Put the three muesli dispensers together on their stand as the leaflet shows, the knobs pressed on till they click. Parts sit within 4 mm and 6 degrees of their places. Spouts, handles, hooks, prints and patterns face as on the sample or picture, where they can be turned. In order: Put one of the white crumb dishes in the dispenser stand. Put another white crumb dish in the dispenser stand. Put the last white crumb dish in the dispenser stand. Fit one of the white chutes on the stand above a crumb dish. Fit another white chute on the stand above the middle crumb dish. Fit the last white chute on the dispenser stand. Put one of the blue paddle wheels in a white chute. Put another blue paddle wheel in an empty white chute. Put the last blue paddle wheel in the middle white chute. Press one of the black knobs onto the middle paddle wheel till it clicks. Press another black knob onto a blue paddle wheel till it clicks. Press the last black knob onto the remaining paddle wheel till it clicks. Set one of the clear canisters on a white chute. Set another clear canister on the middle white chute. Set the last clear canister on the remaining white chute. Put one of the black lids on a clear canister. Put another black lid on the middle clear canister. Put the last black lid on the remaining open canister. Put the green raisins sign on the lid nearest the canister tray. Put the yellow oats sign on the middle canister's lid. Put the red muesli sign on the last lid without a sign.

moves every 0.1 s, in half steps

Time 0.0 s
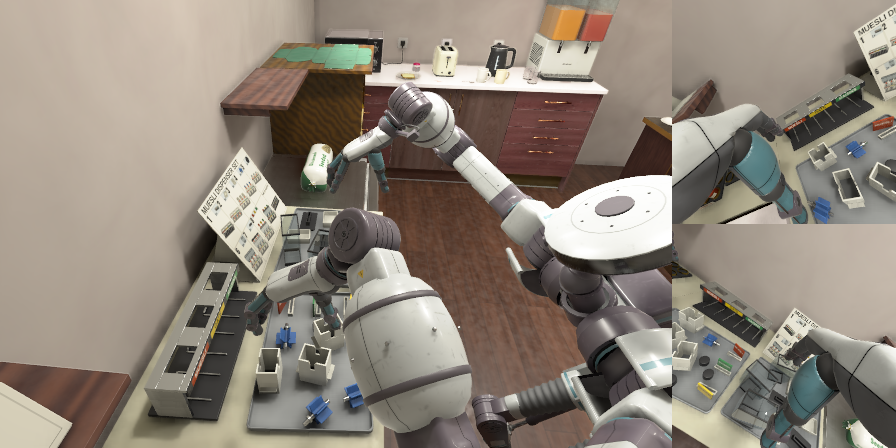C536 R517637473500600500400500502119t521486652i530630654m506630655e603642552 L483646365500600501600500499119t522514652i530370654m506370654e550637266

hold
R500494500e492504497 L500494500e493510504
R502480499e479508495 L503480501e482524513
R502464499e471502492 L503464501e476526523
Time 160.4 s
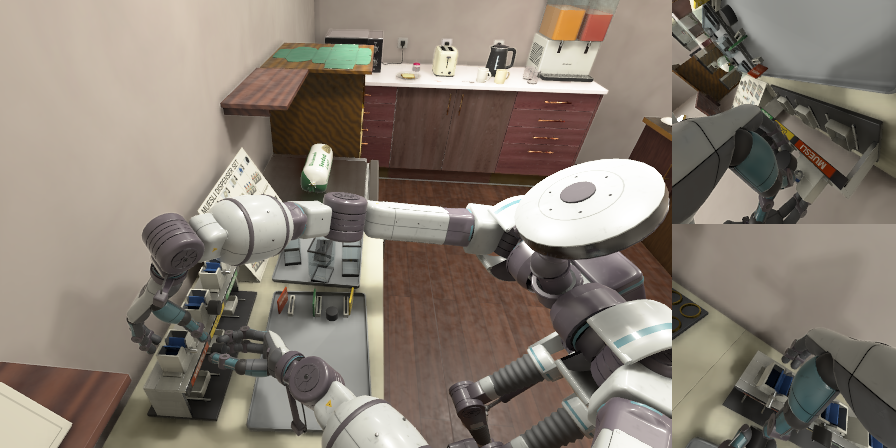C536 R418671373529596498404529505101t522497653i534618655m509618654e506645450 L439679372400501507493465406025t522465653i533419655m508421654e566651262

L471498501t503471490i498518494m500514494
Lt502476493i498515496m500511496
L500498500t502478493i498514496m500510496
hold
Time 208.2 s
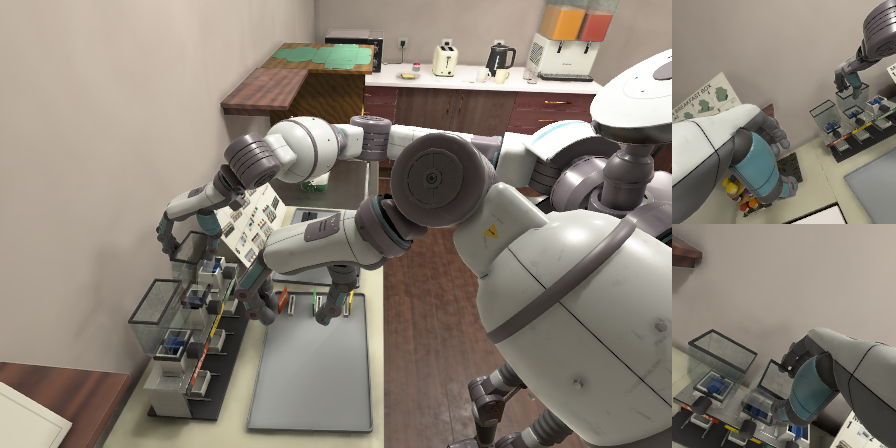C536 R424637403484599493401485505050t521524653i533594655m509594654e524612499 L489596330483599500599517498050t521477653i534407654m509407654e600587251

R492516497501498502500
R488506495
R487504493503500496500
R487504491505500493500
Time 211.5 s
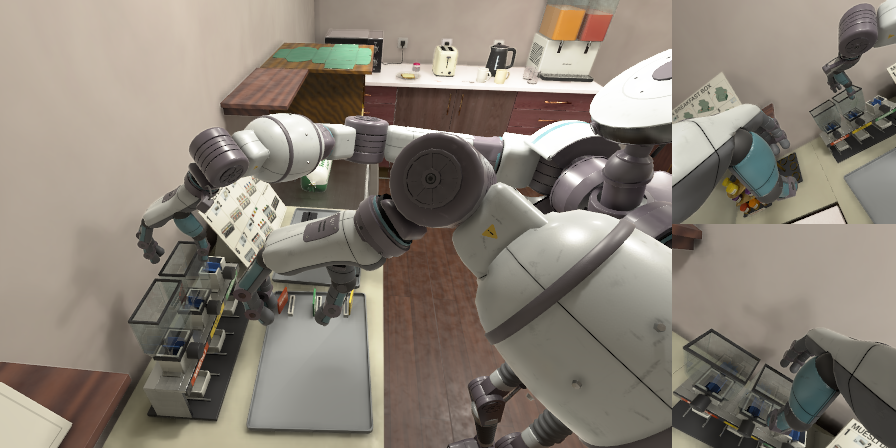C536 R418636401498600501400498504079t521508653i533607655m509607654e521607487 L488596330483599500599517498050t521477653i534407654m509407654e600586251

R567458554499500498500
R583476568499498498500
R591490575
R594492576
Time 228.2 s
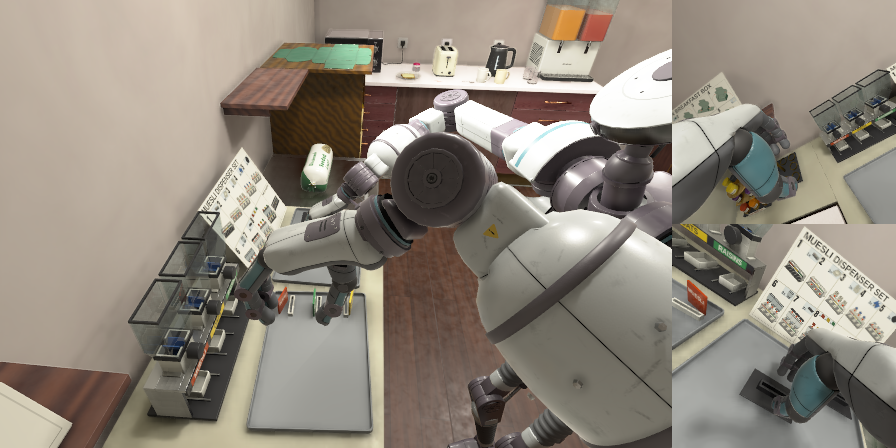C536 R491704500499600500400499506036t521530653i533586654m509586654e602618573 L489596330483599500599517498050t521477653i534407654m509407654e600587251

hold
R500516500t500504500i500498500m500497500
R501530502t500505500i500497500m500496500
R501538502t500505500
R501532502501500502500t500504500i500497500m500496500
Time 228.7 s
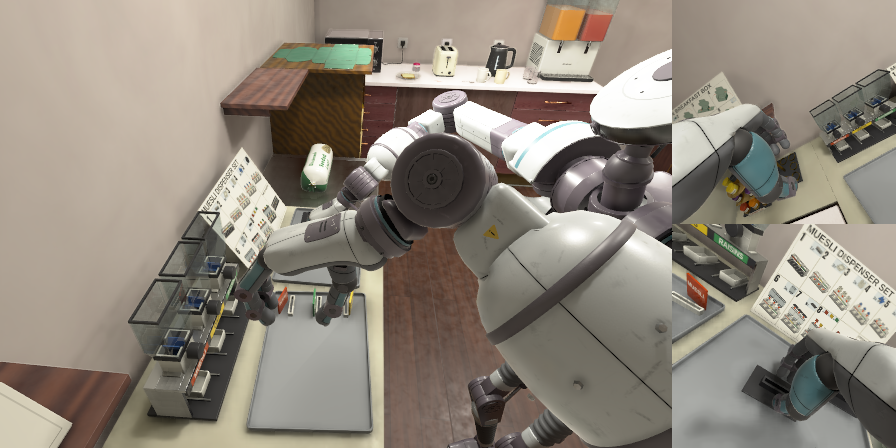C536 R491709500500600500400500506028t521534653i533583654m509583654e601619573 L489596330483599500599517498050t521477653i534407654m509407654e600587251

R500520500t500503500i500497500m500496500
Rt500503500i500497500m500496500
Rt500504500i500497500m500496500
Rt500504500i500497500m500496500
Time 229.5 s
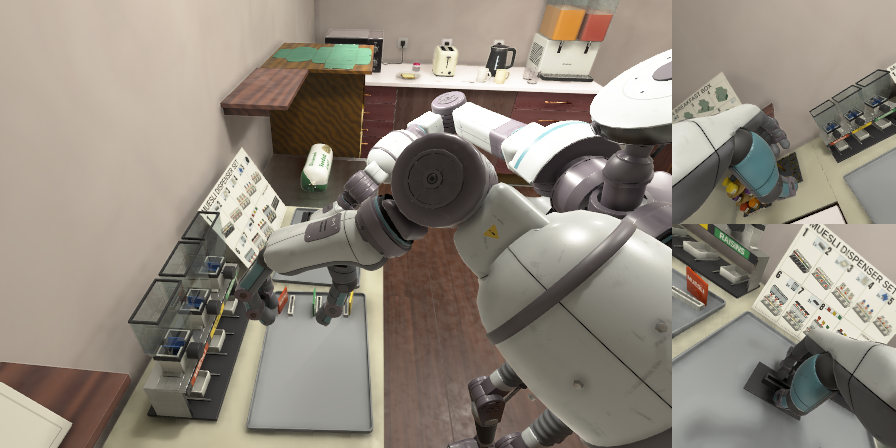C536 R491711500499600500400499506014t521541653i533576654m509574654e601620573 L489596330483599500599517498050t521477653i534407654m509407654e600587251

R500500500t500502500i500497500m500501500
R499482498t500500499i500496501
R498460492
R494438465t501510497i500498499m500494498
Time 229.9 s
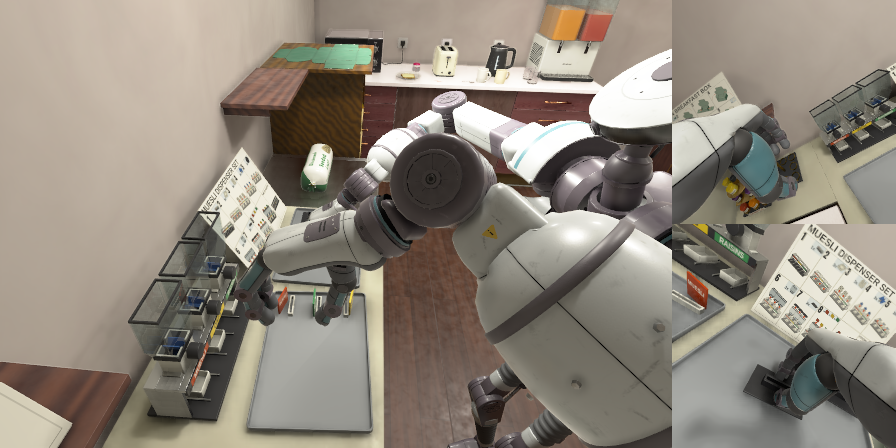C536 R491707499499600500400499506013t521541653i534573655m509575655e601619573 L488596330483599500599517498050t521477653i534407654m509407654e600587251

R492432435t502520495i499495497m499490497
R487432412t503526491i498492495m499488495
R486438406503500501500t502524492i498490496
R485442403t502522492i498489496m499488495
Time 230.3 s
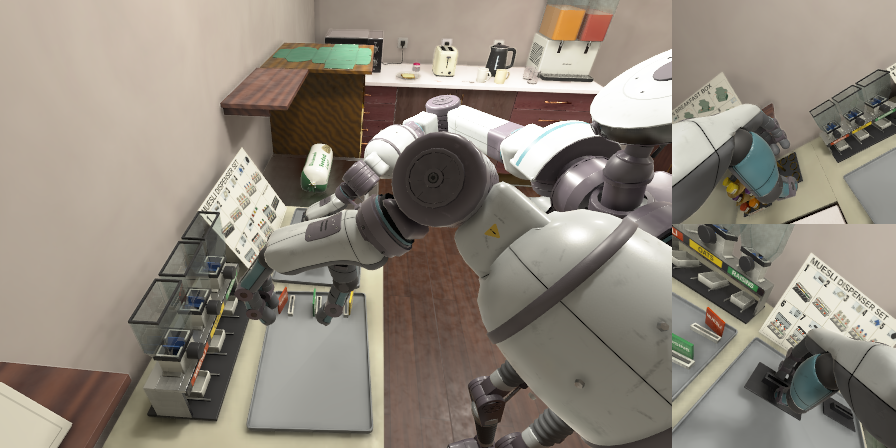C536 R489693484498600500400498506009t522545653i533575654m509574654e592622569 L489596330483599500599517498050t521477653i534407654m509407654e600587251

R483442403
R479442405e419516458
R475442405501498502500e416514453
R469442406e412510446
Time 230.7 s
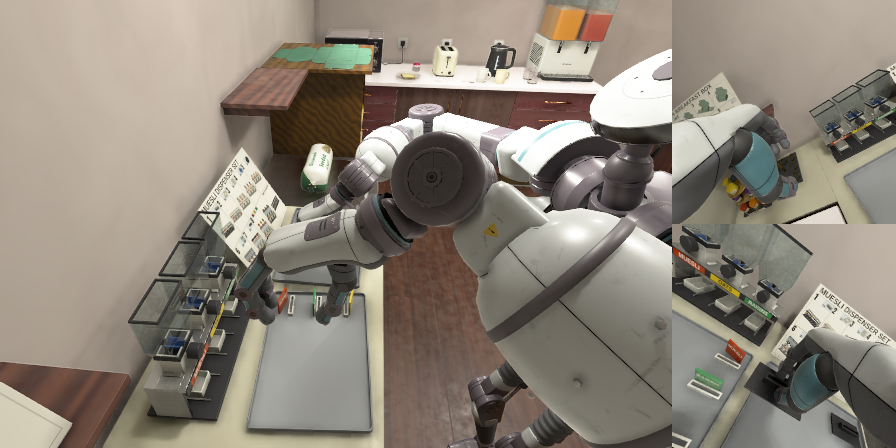C536 R485681464497600501400497505009t522545653i533574654m508573655e576626561 L489596330483599500599517498050t521477653i534407654m509407654e600586251

R463446409501500502500
R455444411501500502500
R453446412501500502500
R452446412
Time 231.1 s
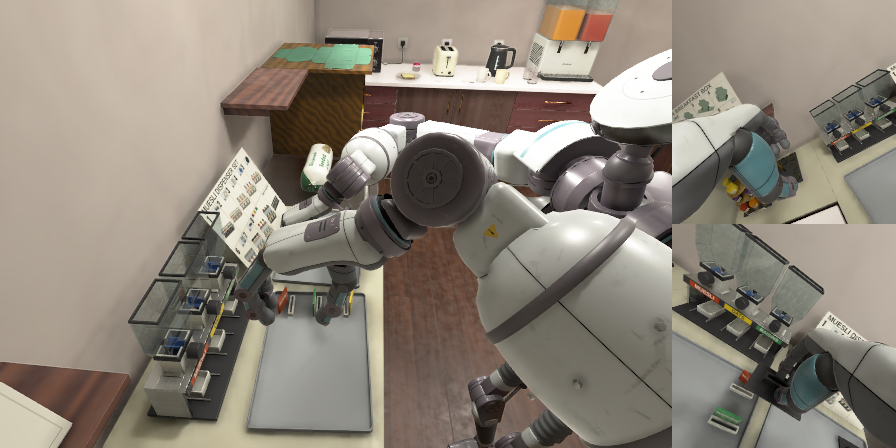C536 R476670445497600501400497505009t522545653i533574654m508573655e558628547 L489596330483599500599517498050t521477653i534407654m509407654e600587251

R450446413502500504500
R448446414
R450448413502498504500
R450448413
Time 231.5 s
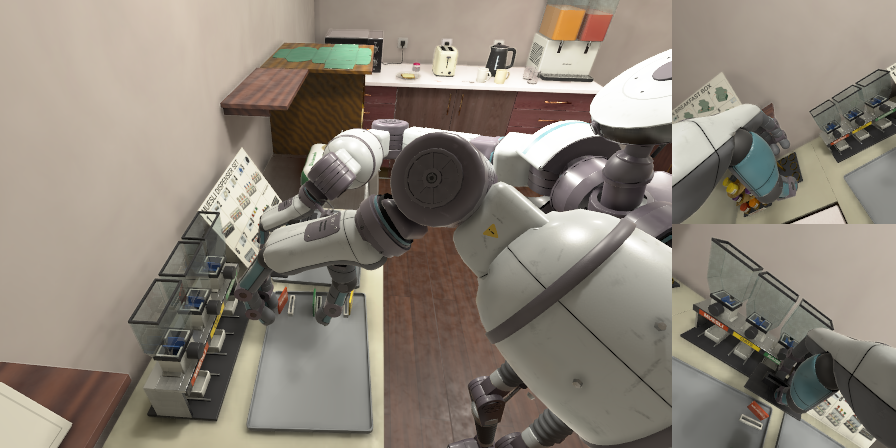C536 R466659428495600502400495505009t522545653i533574654m508573655e542627530 L489596330483599500599517498050t521477653i534407654m509407654e600587251

R450448413
R448446414
R448446414502500504500t501521492
R450446413
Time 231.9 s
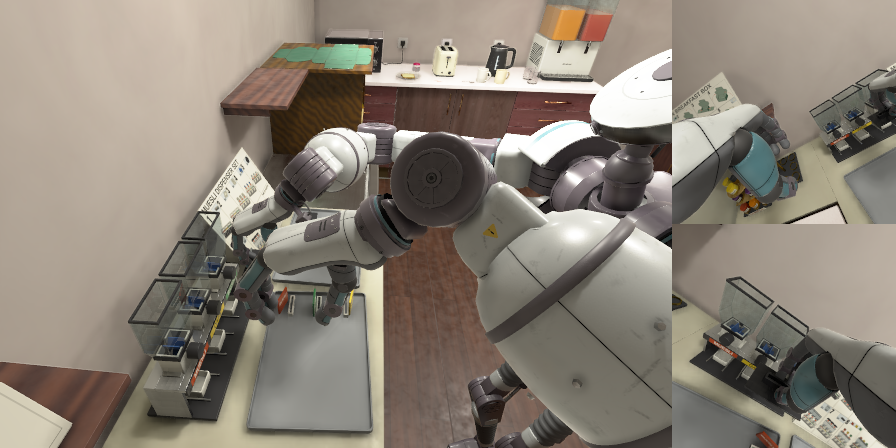C536 R455648410495600503400495504009t522545653i533574654m508573655e530622511 L489596330483599500599517498050t521477653i534407654m509407654e600587251

R450448413500500504500
R450446413500500504500
R448446414
R447448417502498504500
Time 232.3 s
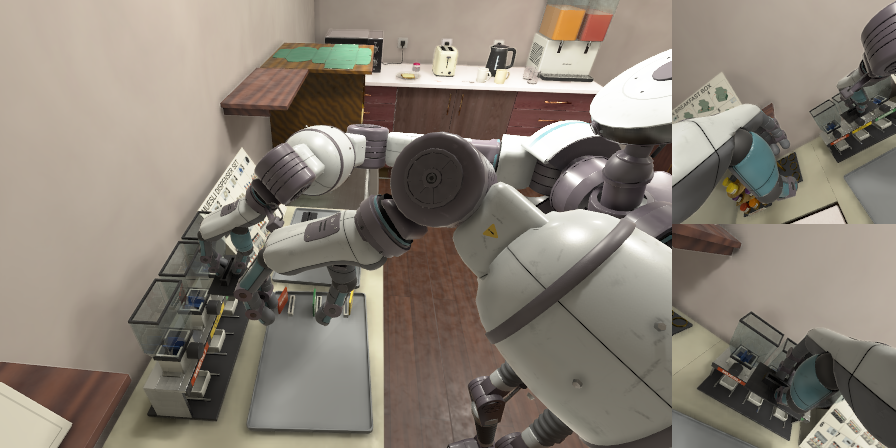C536 R445637392493600504400493504009t522545653i533574654m508573655e522615491 L489596330483599500599517498050t521477653i534407654m509407654e600587251

R442450420
R432454427500500504500
R419460438500500504500
R406472460501500506500
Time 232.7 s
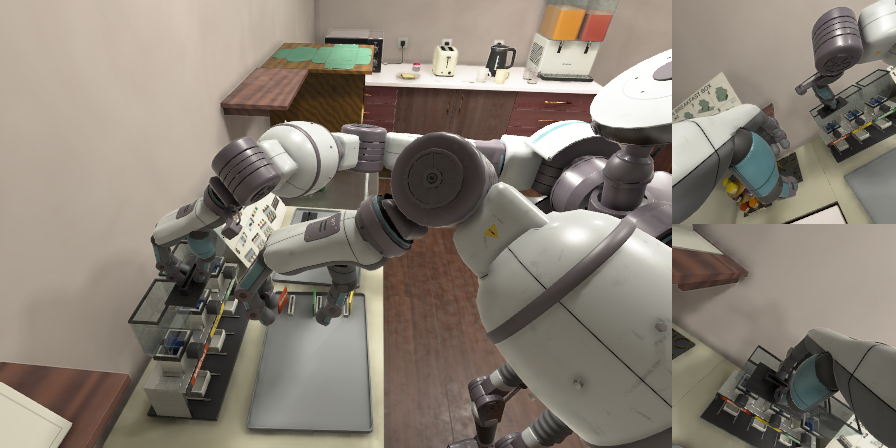C536 R431627376492600505400492504009t522545653i533574654m508573655e518606470 L489596330483599500599517498050t521477653i534407654m509407654e600587251

R402486480
R427510497
R459530503t500521492m500488494
R485528505
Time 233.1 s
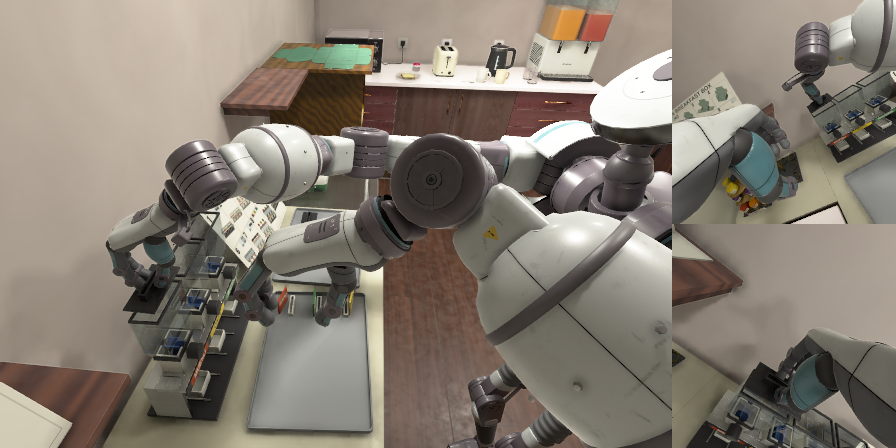C536 R417628373491599505400491504009t522545653i533574654m508573655e517604458 L488596329483599500599517498050t521477653i534407654m509407654e600587251

hold
hold
R501500502
hold
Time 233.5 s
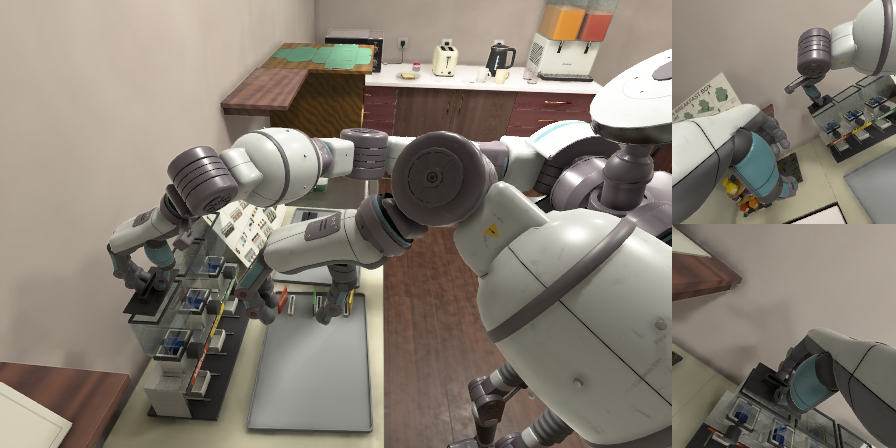C536 R416629373490599505401490504009t521545653i533574654m509573654e517605459 L489596330483599500599517498050t521477653i534407654m509407654e600587251

hold
hold
hold
hold
hold
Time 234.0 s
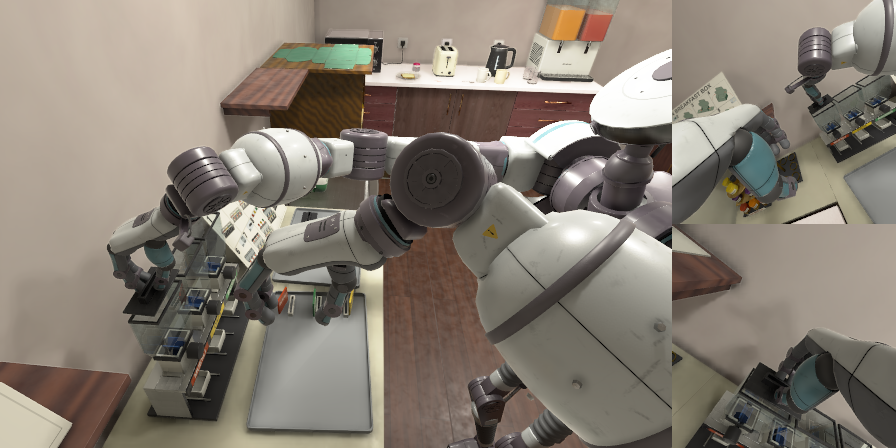C536 R416629374490599505401490504009t521545653i533574654m509573654e517605459 L488596330483599500599517498050t521477653i534407654m509407654e600587251

R502504499499498503500
R504508498498496505500
R504512500496496506500
R504510500496498506500
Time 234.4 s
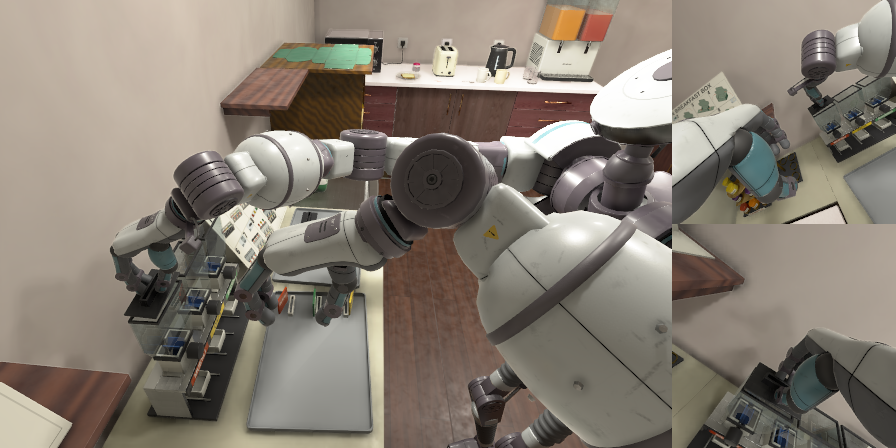C536 R417631373487599504401487502009t521545653i533574654m509573654e517607462 L489596329483599501599517498050t521477653i534407654m509407654e600587251

R505508497497498504500
R505504493
R502502495497500495500
R499504498496500491500
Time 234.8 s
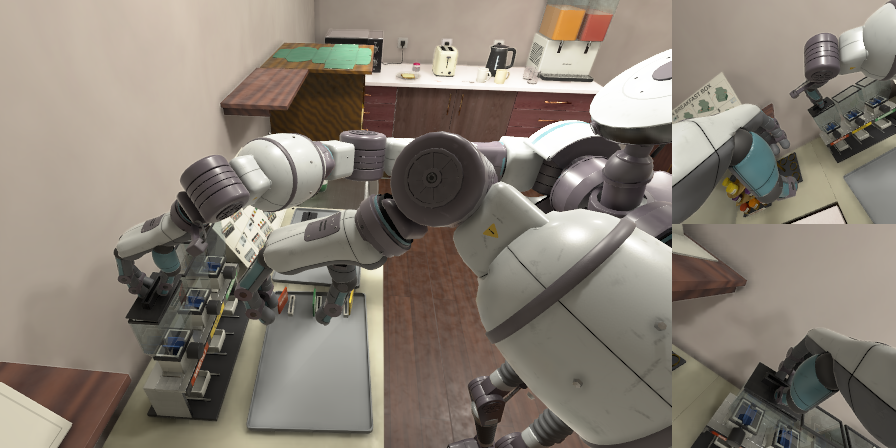C536 R417632372486599502401486501009t521545653i533574654m509573654e517608463 L489596330483599500599517498050t521477653i534407654m509407654e600587251

R495506503495500489500
R496508504495500489500
R494514505496500491500t499521493
R494520505496500493500
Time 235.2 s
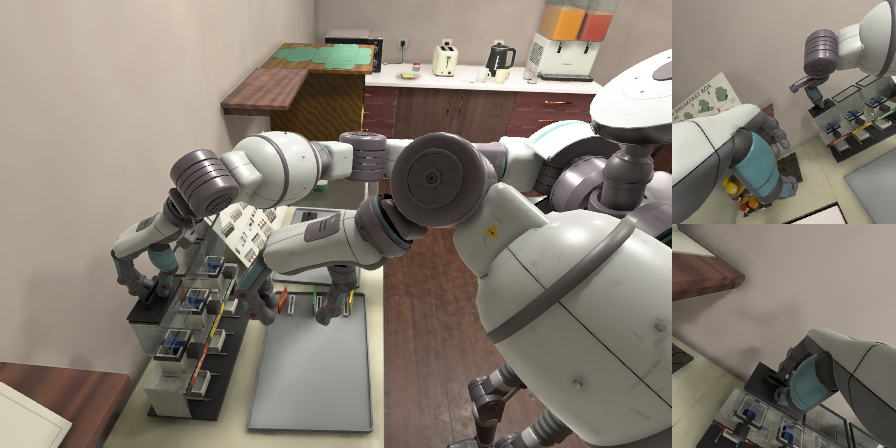C536 R417633373494600498400494502009t521545653i533574654m509573654e517608462 L489596330483599500599517498050t521477653i534407654m509407654e600587251

R495518503
R498510501
R500504500
R498500501
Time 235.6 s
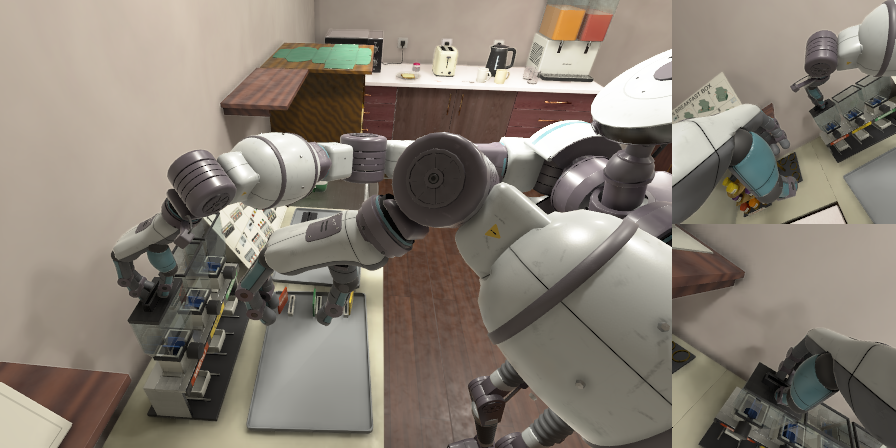C536 R416635373495600497400495502009t521545653i533574654m509573654e517609462 L489596330483599500599517498050t521477653i534407654m509407654e600587251

R498498501
hold
hold
hold
hold
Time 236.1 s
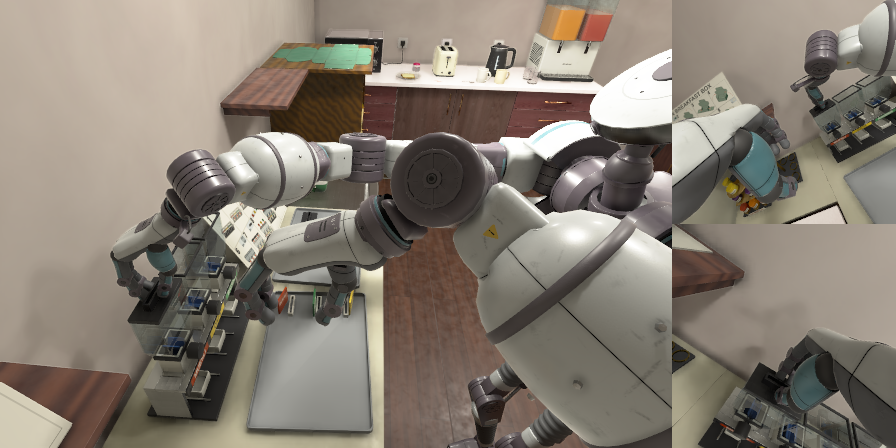C536 R416634373495600497400495502009t521544653i533574654m509573654e517609462 L489596330483599500599517498050t521477653i534407654m509407654e600587251

Rt500516495i499492498m499491496
Rt500505499i500497500m500497499
Rt500499500i500501500m500501500
hold
Ri500501499
Rt500500499i500501500m500501500
Rt500498500i500503500m500503500
Rt500491499i500508500m500507499
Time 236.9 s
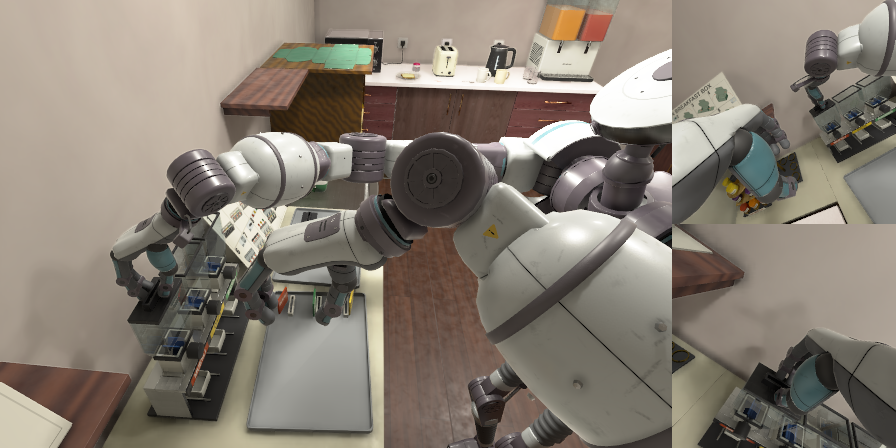C536 R416634373495600497400495502014t521542653i533576654m509576655e517609462 L489596330483599500599517498050t521477653i534407654m509407654e600587251

Rt500488500i500511500m500510499
Rm500508500
hold
Ri500501500
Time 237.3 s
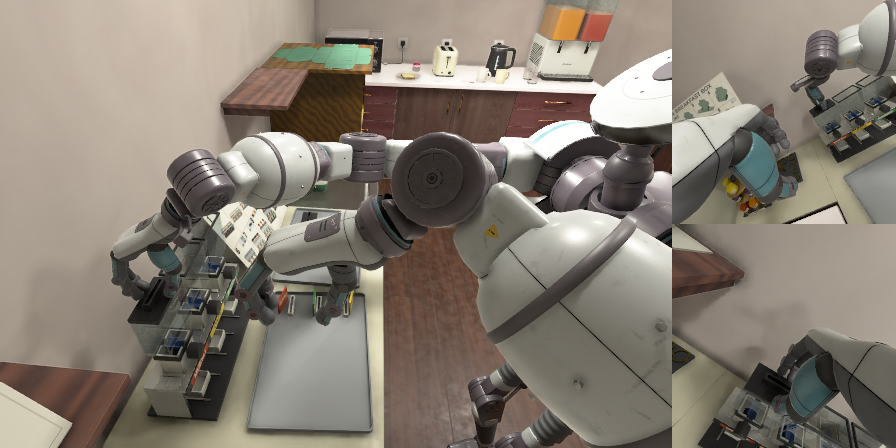C536 R416634373495600497400495502036t521530653i533587654m509586654e517609462 L489596330483599500599517498050t521477653i534407654m509407654e600587251

R500496500i500499500
R500478500
R502458504e500484496
R511450530
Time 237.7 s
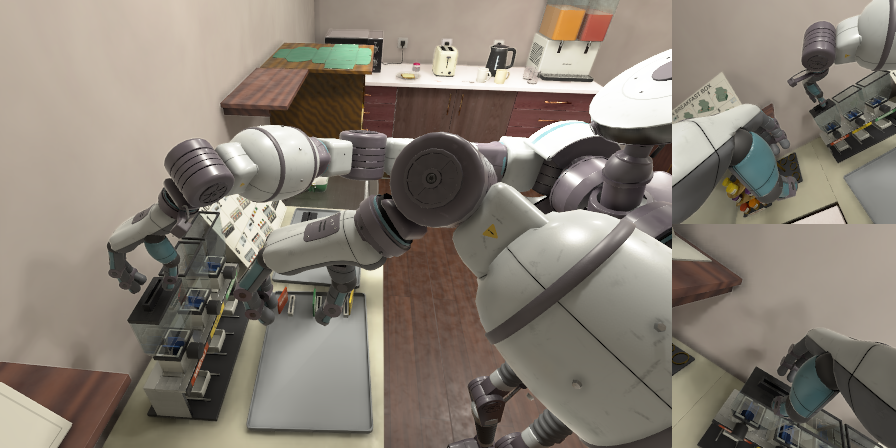C536 R416629374495600497400495502036t521530653i533586654m509586654e517607461 L489596330483599500599517498050t521477653i534407654m509407654e600587251

R522460563
R531474594
R537490609499502498500
R539500617
